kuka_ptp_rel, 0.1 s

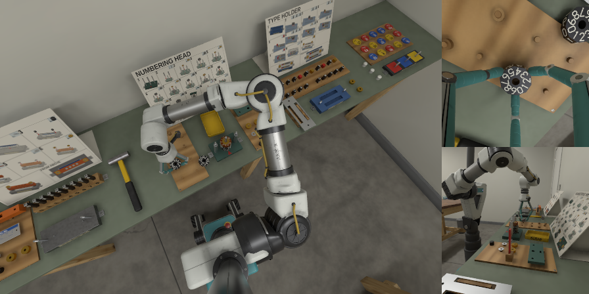R joints 125 12 -111 100 -65 73 71, 438 87 37, 0 0 -100, -99 -14 0, 45, tips 0 -28 199, 25 15 199, -26 15 199. Torso joints 252. Camera 143 -23 869, 34 -13 -93, -35 -94 0

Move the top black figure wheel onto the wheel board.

PTP_REL {A1 -0.10, A2 -0.04, A3 -0.06, A4 -0.05, A5 -0.09, A6 -0.07, A7 0.00}
GRIP(30.2)
